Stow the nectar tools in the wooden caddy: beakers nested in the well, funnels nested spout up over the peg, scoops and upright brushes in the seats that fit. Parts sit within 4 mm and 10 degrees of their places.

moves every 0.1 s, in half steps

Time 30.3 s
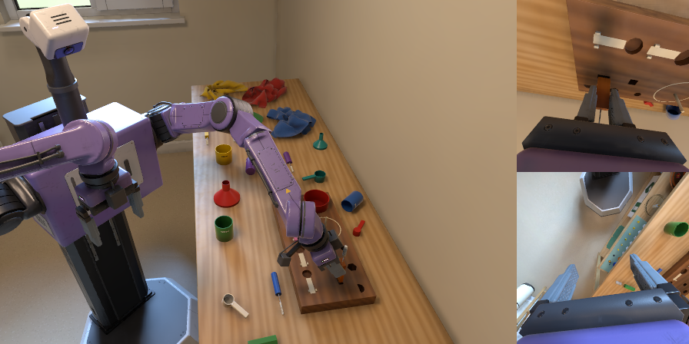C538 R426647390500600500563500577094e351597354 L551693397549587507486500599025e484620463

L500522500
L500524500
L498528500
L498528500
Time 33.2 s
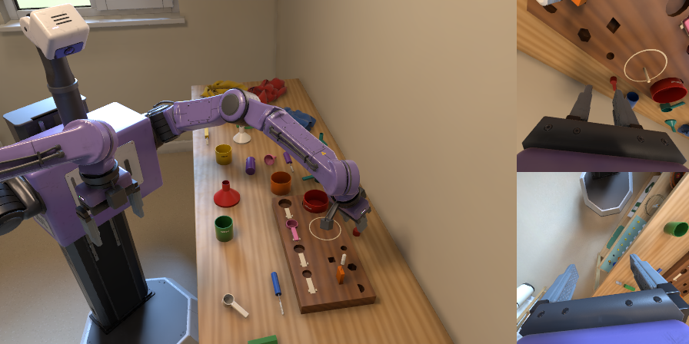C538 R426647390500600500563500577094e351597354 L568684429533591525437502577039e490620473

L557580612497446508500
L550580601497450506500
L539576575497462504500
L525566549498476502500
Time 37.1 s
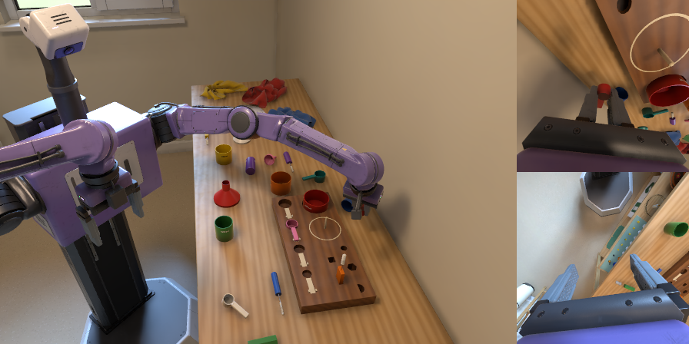C538 R427647390500600500563500578094e351597354 L577690449521593532415501553022e494632475

L502500502 B500500537
L501502506 B500500552
R503500505 B500500564
L501500506e505502509 B500500572
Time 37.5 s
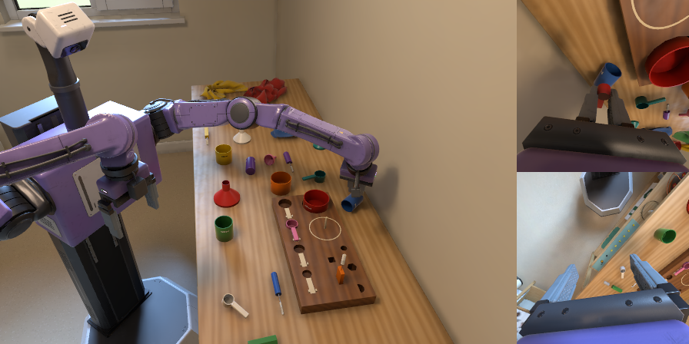C538 R436647398500600500552500585094e366597351 L577690475516592534409500542022e492631491

B500500577
B500500579
B500500577
B500500572
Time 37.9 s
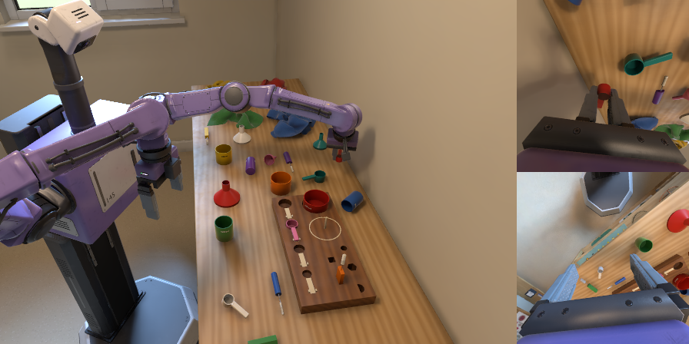C538 R449647412500600500533500595094e391597352 L570690519508593537402501521022e484632516

L498500500 B500500563
B500500552
L498498498 B500500537
L501498496 B500500522
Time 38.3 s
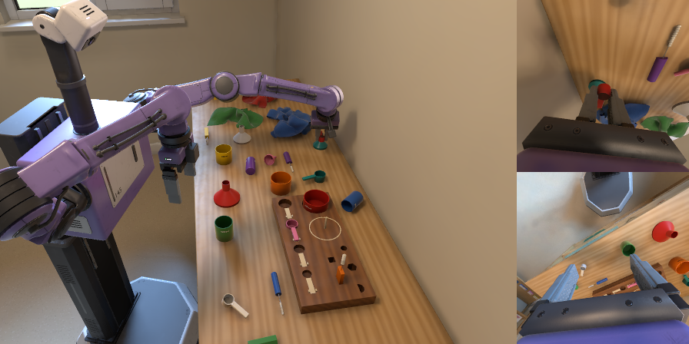C538 R456647424500600500518500598094e408597355 L560690548503593537400501506022e475632532

L501498494
R499500496 L501498492
hold
L500500498
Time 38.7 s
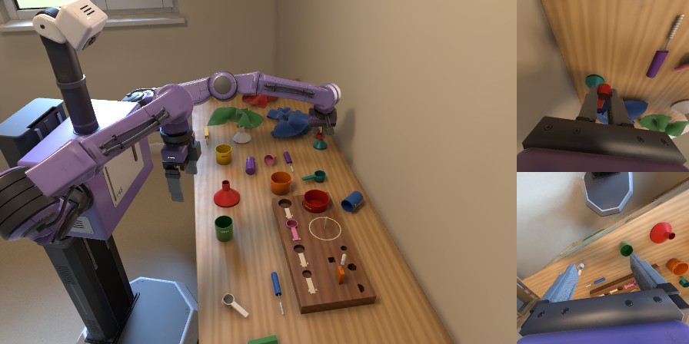C538 R457647425500600500516500599094e410597356 L559690549502593538400501504022e474632533

hold
hold
R508500501504516503500 L491494478488500498500
R518502503509536508500 L480486450473502494500
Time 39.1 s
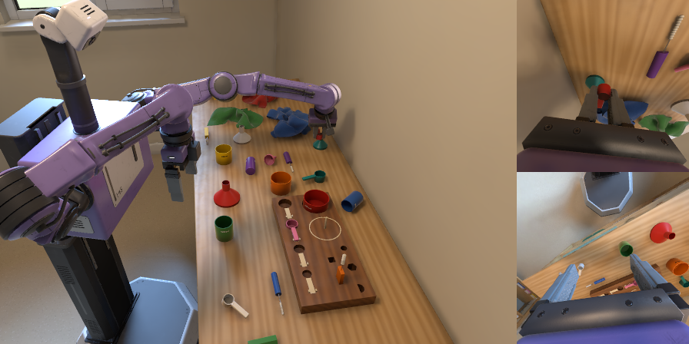C538 R457647425500600500518500598094e409598356 L559690549502593537400501505022e474632533

R530504505512558512500 L464474411449502488500
R535504508516572515460 L450466383434502485500
R539504508515578519460 L441460361422504483500e432432605
R541504509515582521460 L439456350416504482500e432460610
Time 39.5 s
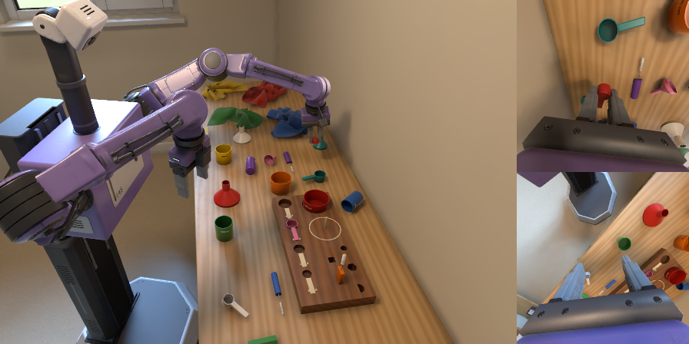C538 R462648426493599510553495584054e413599356 L552686532511599506401511504022e465617546

R543504507515582523475 L437454348414504482500e436486609
R545504509512582524500 L439452348413504484500e441508602
R543504507510582526500 L437452350414506482500
R543504507510582528500 L439452350414506482500
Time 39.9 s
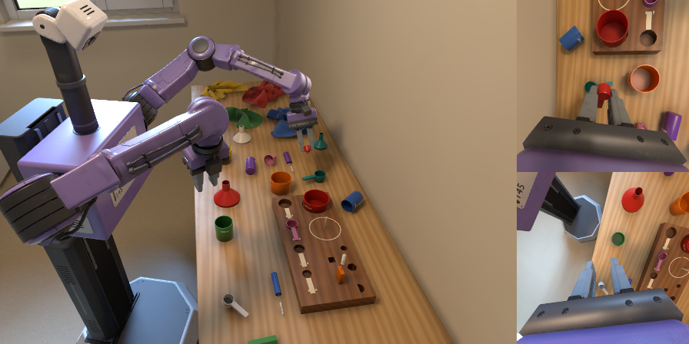C538 R470649427487597522587501550029e417601357 L542678507520589459402522499022e455616563

R543504507509580530500 L438452354414504482500
R543504507509580534500 L438452356414504482500
R543506507506578535500 L436452358414504482500
R543506507506578535500 L437454364414504482500
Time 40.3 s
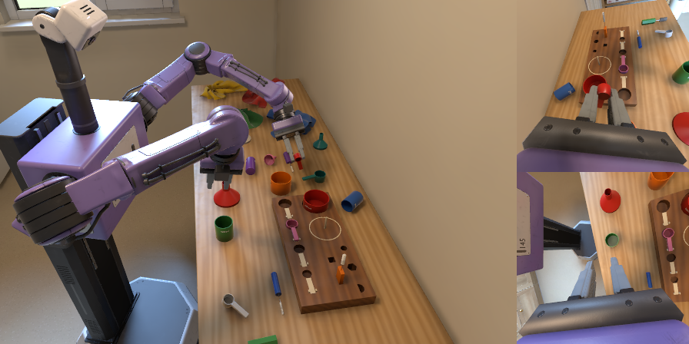C538 R477649429482592534598518506029e422603358 L531671482527556422405529489022e450625574

R543506507504578537500e520506513 L441456377420504483500
R543504507504578539500 L447462390426502484500
R543504509503576541500 L453466405435502486500
R543506507503576543500 L457472416441502486500
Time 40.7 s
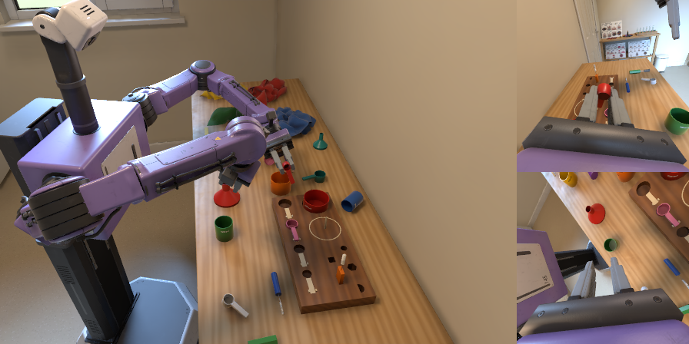C538 R484650430479587545584539463029e425605360 L522664461528516405407531478022e452643577

R543508507503574545500 L460474425447502487500
R545508507503574547500 L463478429449500488500e508652463
R545506507503572547500 L469480440455500491500e501644456
R543508507500570549500 L477484454461500492500
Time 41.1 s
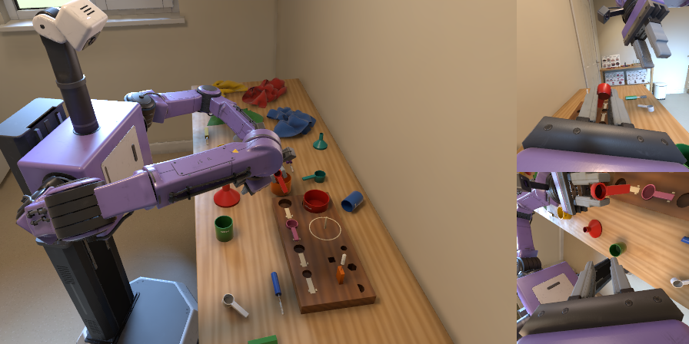C538 R492651431478580556548559435029e429607363 L515660449526487404409530471022e454666572

R543506507500570551500 L486488473474500496500
R543508507502570553500 L494496487
R545508507502568553500
R543508507502566553500e523524508
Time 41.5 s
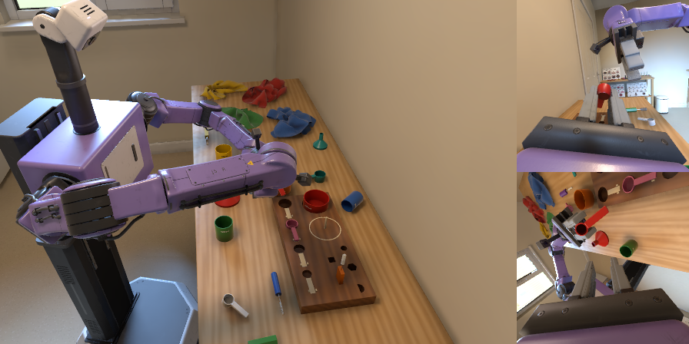C538 R500653432479573565499566425029e433609365 L513659445526476407410528468022e454676567

R543508507501566555500e526532504 L500500500
R544508505503566557500e525540496
R546510505503564559500e527544498
R546510505503562559500e524540502
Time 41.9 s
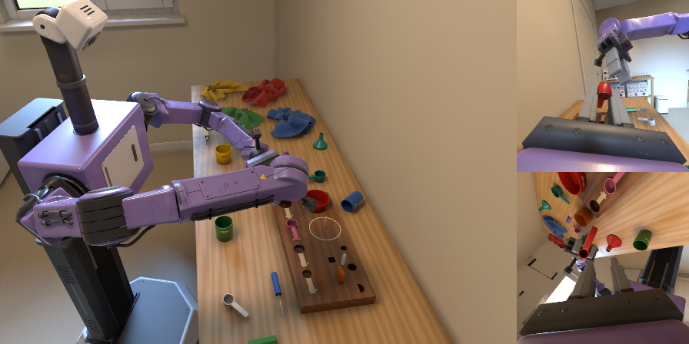C538 R507654433482566573451558435029e438615366 L513659445526476407410528468022e454676567

R546510505503560559500e524542502
R542508505503556557500e520538501
R536506506505546547500e516536499
R526506502502536537500e512524500
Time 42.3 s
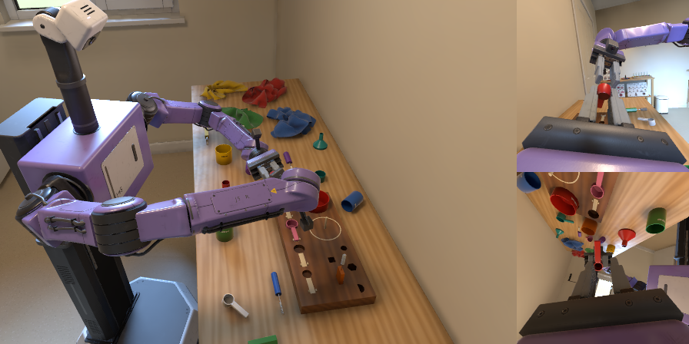C538 R514656434486559579417536458029e442622366 L513659445526476407410528468022e454676567

R516504503502522523500
hold
hold
hold
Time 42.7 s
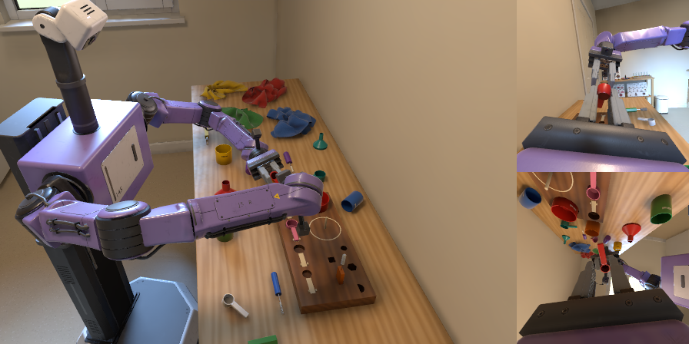C538 R516656435488557581410528467029e443623366 L513659445526476407410528468022e454676567

hold
R496500499496506497500 L498500500504506499500
R494500499493514495500 L496500499508514499500
R488500500487522492500 L494500499512522498500
R486500498485526492500 L492500499514526498500
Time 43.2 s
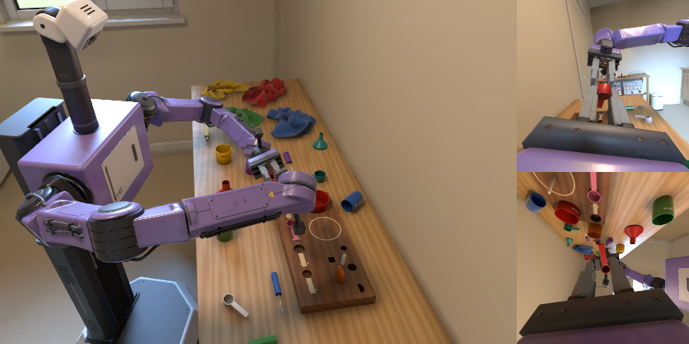C538 R516656435494560580409529472029e440621363 L513659445520479404408529474022e456671568

R484500497483528491500 L492502499514524498500
R486502496485526492500 L494502499512520500500
R488502498487522492500
R490502496491518494500
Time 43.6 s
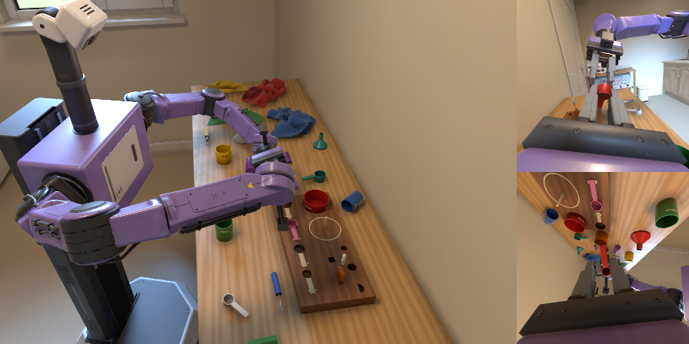C538 R513657434509567574407531483029e432616358 L512659445508486401406531488022e459663568

R494500499494512497500
L500500500500502500500
hold
hold
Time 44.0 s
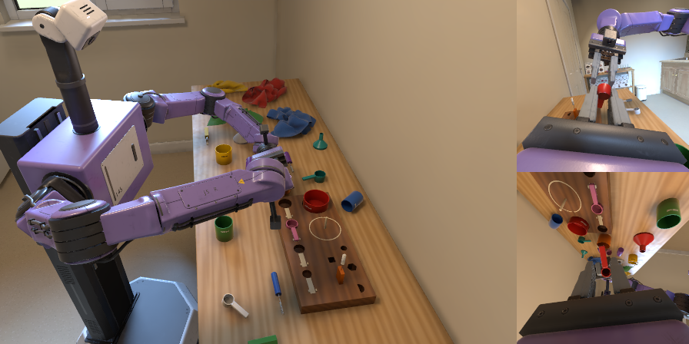C538 R513657434514569571406532487029e430614357 L512659445507486401406531489022e459663567

hold
R502512511
R504522523498498500500
R505532531
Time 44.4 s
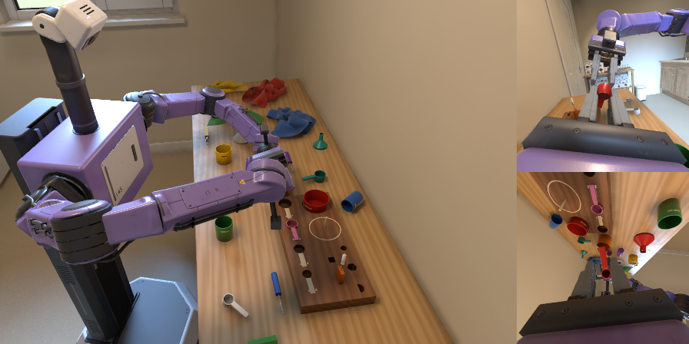C538 R513658435514569571406532487029e431615357 L512659445507486401406531489022e459663567

R507530534
R506528527
R502520523
R502514512
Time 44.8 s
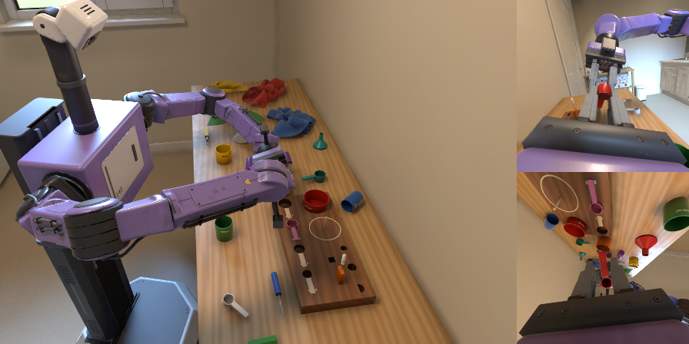C538 R514663440513569571406532486029e434616360 L512659445507486401406531489022e459663567

R501508508
hold
hold
hold
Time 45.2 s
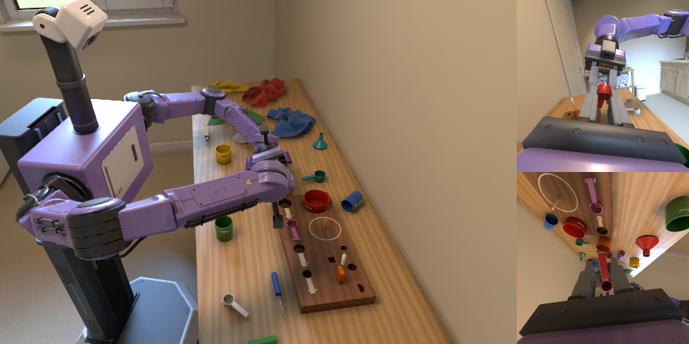C538 R514664442513569571406532486029e435616360 L512659445507486401406531489022e459663567

R500500500500500500471
hold
hold
hold
hold
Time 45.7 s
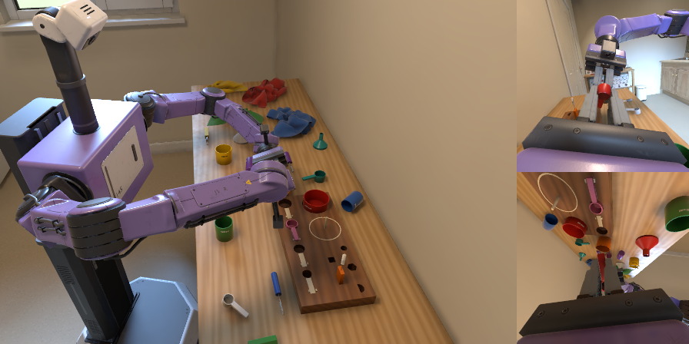C538 R514664442513569571406532486012e435616360 L512659445507486401406531489022e459663567

hold
L498500500500500500514
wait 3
R498500500
hold
hold
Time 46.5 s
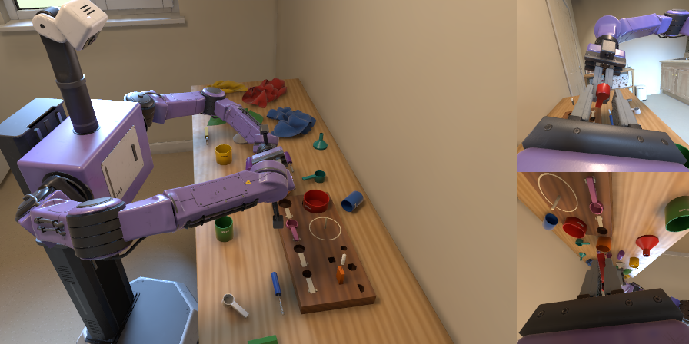C538 R514664441513569571406532486012e435616360 L512659445507486401406531489036e459663567

hold
L499502518
L498504536
L495508556
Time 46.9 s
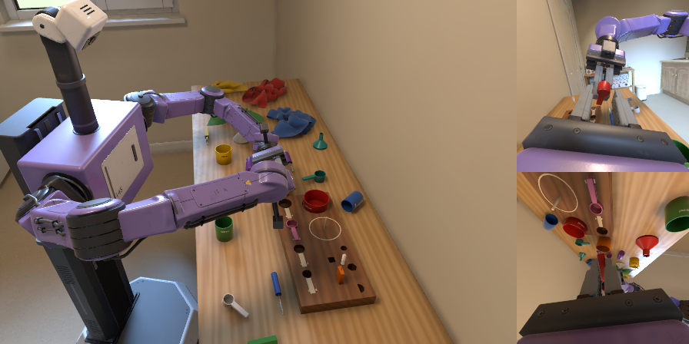C538 R514664441513569571406532486012e435616360 L512659448507486401406531489036e458663569

R500502498498500500500 L492508562
R510514477486502502500 L495508556
R522530451469504505500 L496506550500502500500
R537550421450508508500 L498512548508508501500
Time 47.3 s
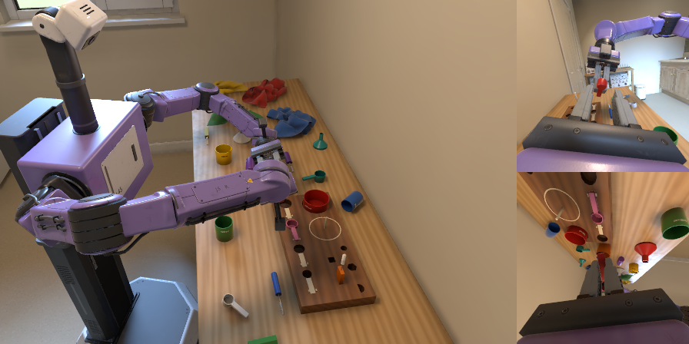C538 R516667437513576564406529484012e435615362 L511661458507486401406531489036e453661575

R547562398436510510500 L501520559515514505500
R551570385425512510500 L504528576525522506500
R552572377421512510500 L505536592531528509500
R553574375421512510500 L505542604535530510500e492474511
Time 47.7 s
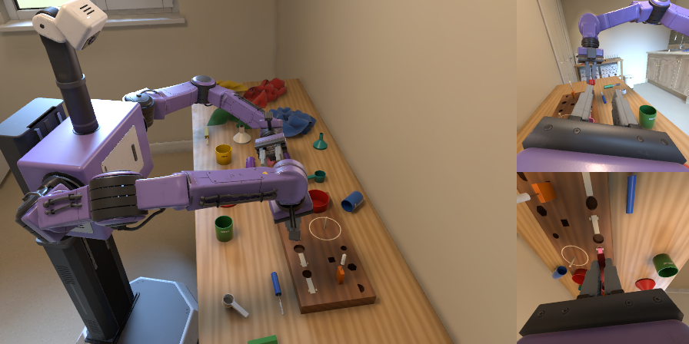C538 R524679418511596527403516481012e440611373 L511666471495500400404528505036e450656578

R553576375421512510500 L505548608539532510500e499480504
R549576382426512508500 L505550606539532510500e502488498
R546574394434510508500 L504548600537530510500
R533566420448508506500 L502542585531526509500
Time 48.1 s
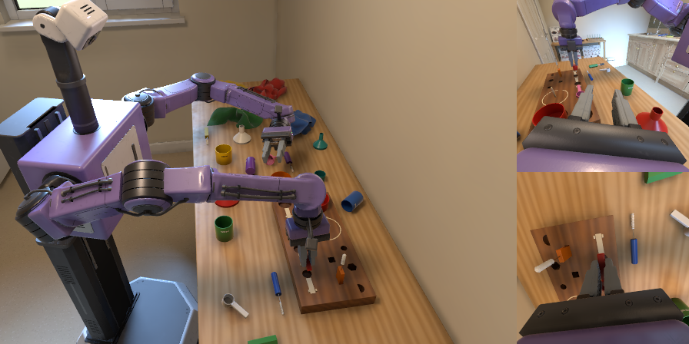C538 R533691399505599487401503483012e448617388 L512674488477520405405519526036e450653579

R521558445465506504500 L501534567523520508500
R511538471480502501500 L500522538514514504500
L499510518
hold
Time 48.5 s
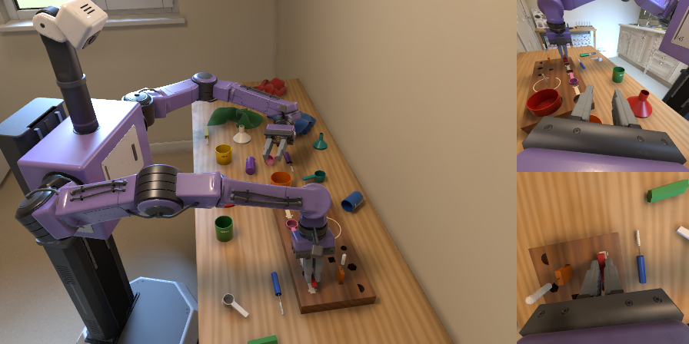C538 R535698393504597475401500485012e452624394 L512677495470526408407514535036e451652577

hold
hold
R500508500500502502500
R498514498502502502500
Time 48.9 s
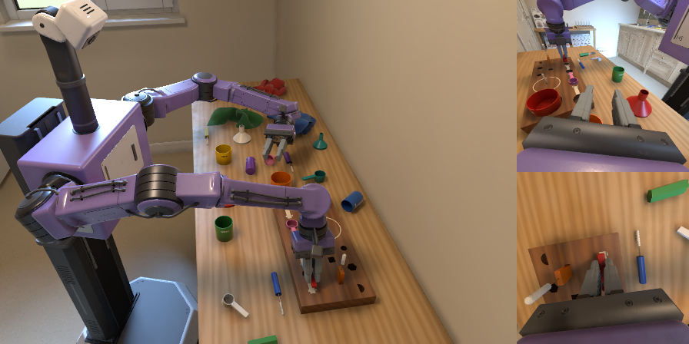C538 R535698393504597475401500485012e452624394 L512677495469526409407514535036e452652577

R498520498
R498518498
R498516500
R500514500
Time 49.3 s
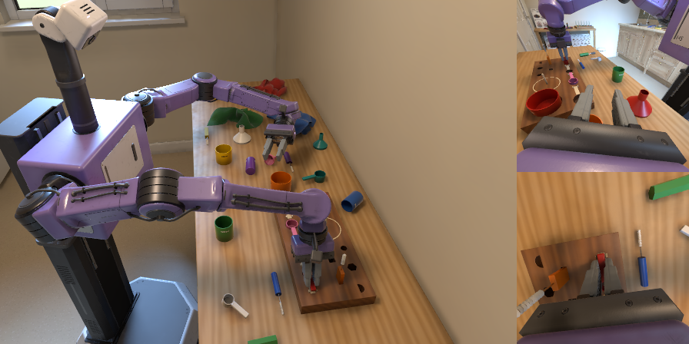C538 R534701393503597475401499485012e453626393 L512677495469527409407514535036e452652577

R500512500
R500510500
hold
hold
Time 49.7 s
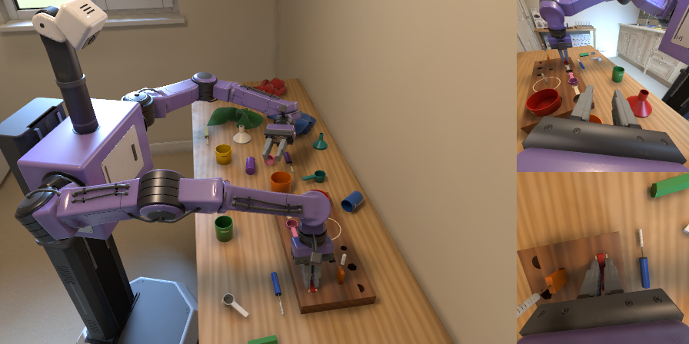C538 R534703393503597475401499485012e453627393 L512677495469526409407514535036e452652577

R500502500
hold
hold
R500500500500500500514
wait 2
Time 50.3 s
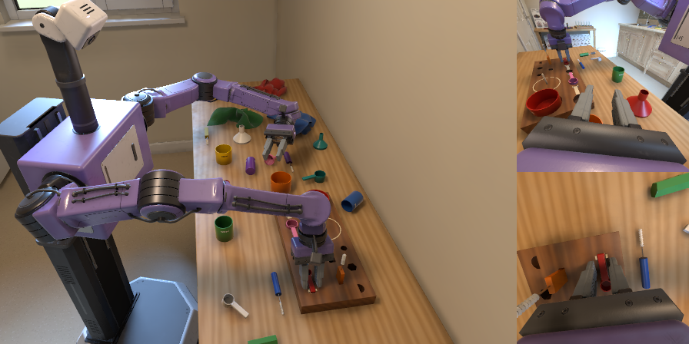C538 R534703393503597475401499485026e453627393 L512677495469526409407514535036e452652577

hold
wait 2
R496472499506500501500
R490448500514500502504
R475440504536500506500e475456455
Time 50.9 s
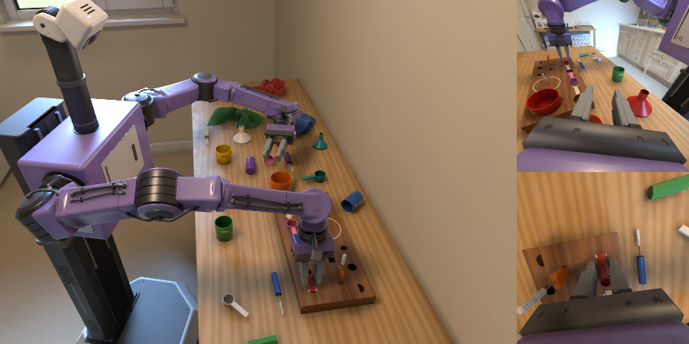C538 R534698393502598479401499485030e452625392 L512677495469526409407514535036e452652577

R458456507555500509500e470464424
R448474510571500511500
R444486509579500513500
R442496511581500511500
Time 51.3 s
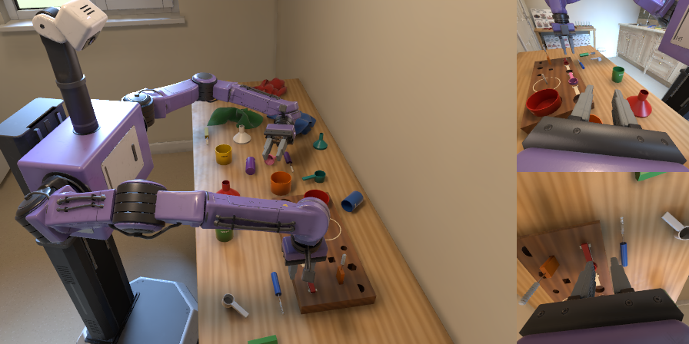C538 R525694395496598518401499485030e447621378 L512677495469526409407514535036e452653577

R442500511581500511500
R444508511577500512500 L500500500
R448516508573500512500
R459530505559500510500
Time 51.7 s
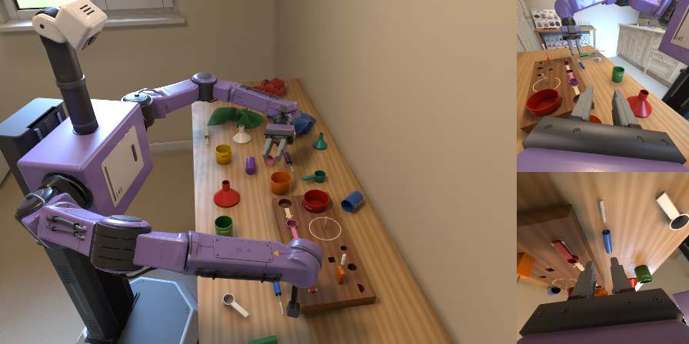C538 R516695397491581558401500485030e441627362 L512677495469526409407514535036e452653577

R469540501545500507500
R482532501526500504500
hold
R498504502504500501500
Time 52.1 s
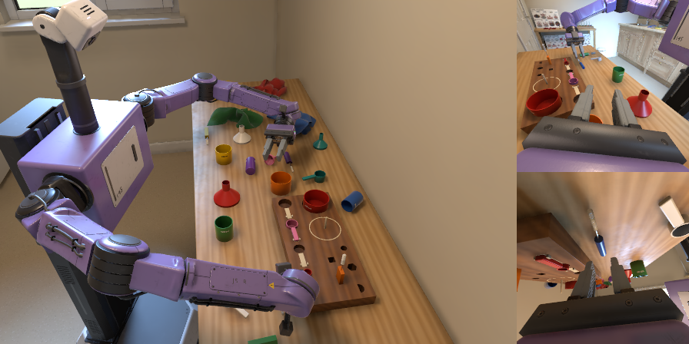C538 R513700397489571570401500485030e439635356 L512677495469527409407514535036e452653577

hold
hold
R500516500
R500532502
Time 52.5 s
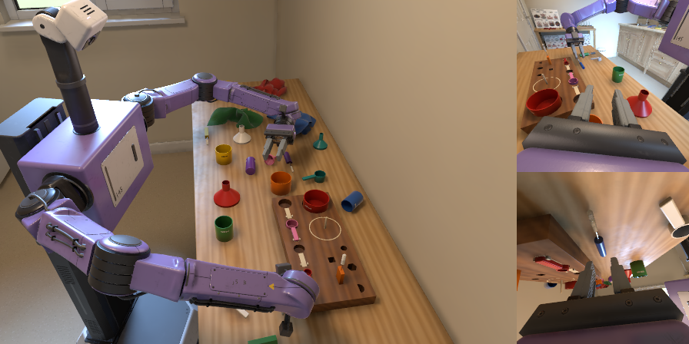C538 R513701397489571570401499485030e440635356 L512677495469526409407514535036e452653577

R497544504
R500544502
R500536500
R500528500
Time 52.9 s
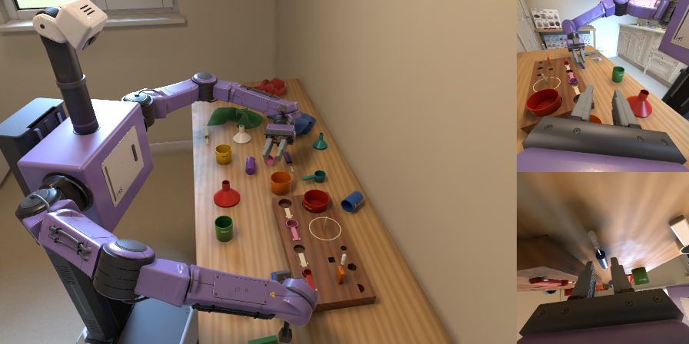C538 R513708397489571570401499485030e441639357 L512677495469527409407514535036e452653577

R500518500
R500510500
R500504500
hold
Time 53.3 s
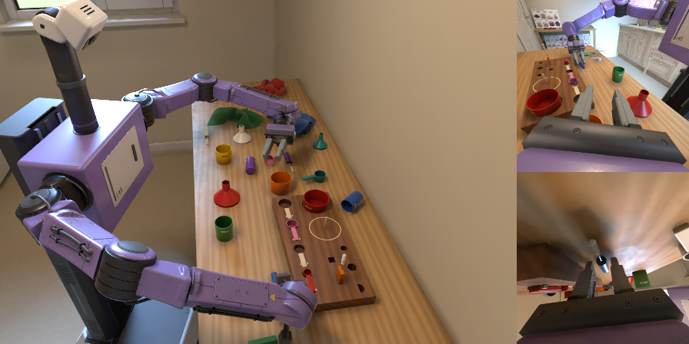C538 R513710397489571570401500485030e441640357 L512677495469526409407514535036e452653577

R500500500502500500470
hold
hold
hold
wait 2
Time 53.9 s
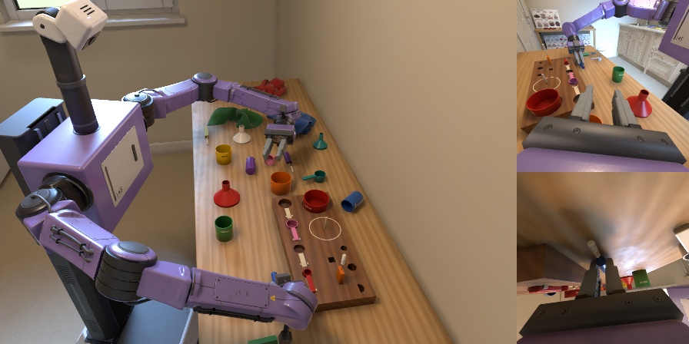C538 R513710397489570570401499485015e441641357 L512677495469526409407514535036e452653577

R502470500498498498500
R506440503497496495500
R517410509489484482500
R529404519480472471500
